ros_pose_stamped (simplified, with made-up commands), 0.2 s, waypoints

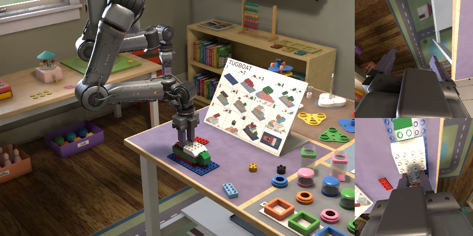R 223 -241 70, 0 0 -100, -85 -53 0, 31. L 233 315 138, 0 0 -100, 0 -100 0, 94. Base. Camera -49 -1819 952, 14 89 -44, 99 -17 -3
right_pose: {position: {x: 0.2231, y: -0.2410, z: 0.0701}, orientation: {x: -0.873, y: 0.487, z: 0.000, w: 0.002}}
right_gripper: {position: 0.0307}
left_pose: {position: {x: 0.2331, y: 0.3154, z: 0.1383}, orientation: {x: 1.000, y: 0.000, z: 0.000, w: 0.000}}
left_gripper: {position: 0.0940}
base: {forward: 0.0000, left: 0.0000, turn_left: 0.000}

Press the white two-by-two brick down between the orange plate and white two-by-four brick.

right_pose: {position: {x: 0.2232, y: -0.2409, z: 0.0701}, orientation: {x: -0.873, y: 0.487, z: 0.000, w: -0.002}}
right_gripper: {position: 0.0407}
left_pose: {position: {x: 0.2331, y: 0.3153, z: 0.1387}, orientation: {x: 1.000, y: 0.000, z: 0.000, w: 0.000}}
base: {forward: 0.0000, left: 0.0001, turn_left: 0.000}
